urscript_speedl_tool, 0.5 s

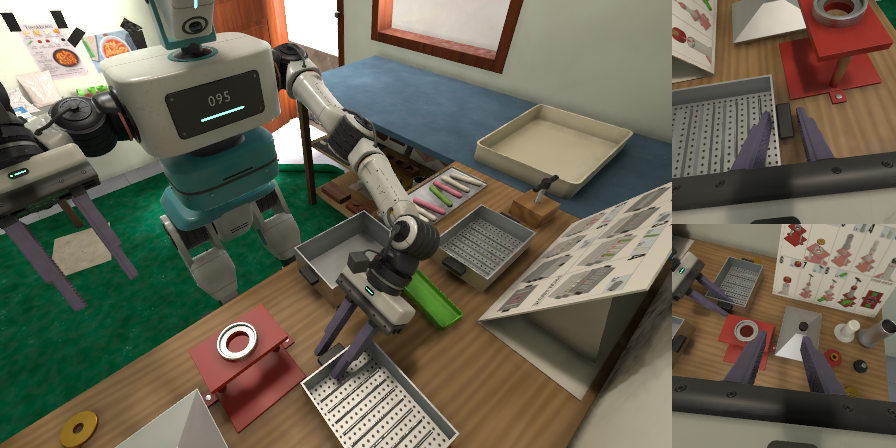R -301 329 253, 48 74 -46, -70 0 -72, 52. L -28 568 265, -54 74 -40, -60 0 80, 38. Base. Camera 600, -2 68 73, 100 3 0

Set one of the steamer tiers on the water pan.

speedl(in_tool([0.000, 0.000, 0.000, 0.00, 0.00, 0.00]), a=5) # right
rq_move(152) # right
speedl(in_tool([-0.001, 0.002, 0.000, 0.01, 0.00, -0.01]), a=5) # left
rq_move(254) # left
set_base([0.000, 0.000, 0.000])
